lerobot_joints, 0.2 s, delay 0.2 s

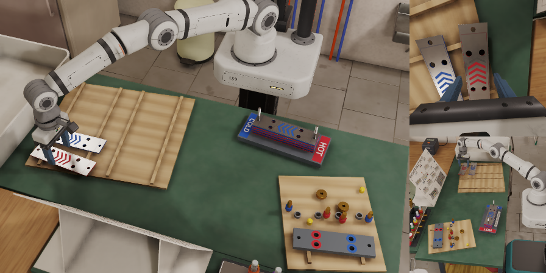R joints 35 70 34 0 76 -120, 685 -430 51, 1 0 -100, 100 -8 1, 66. Torso joints 536. Base. Camera 1456 284 1156, -64 -22 -74, -32 95 0
{"j1.pos": 34.6, "j2.pos": 70.1, "j3.pos": 33.8, "j4.pos": 0.2, "j5.pos": 75.7, "j6.pos": -119.8, "grip.pos": 60, "t1.pos": 536.3, "forward.pos": 0.0, "left.pos": 0.0, "turn_left.pos": 0.0}

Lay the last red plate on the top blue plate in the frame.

{"j1.pos": 34.7, "j2.pos": 71.5, "j3.pos": 34.1, "j4.pos": 0.2, "j5.pos": 74.0, "j6.pos": -119.4, "grip.pos": 60, "t1.pos": 536.3, "forward.pos": -0.1, "left.pos": 0.0, "turn_left.pos": 0.0}
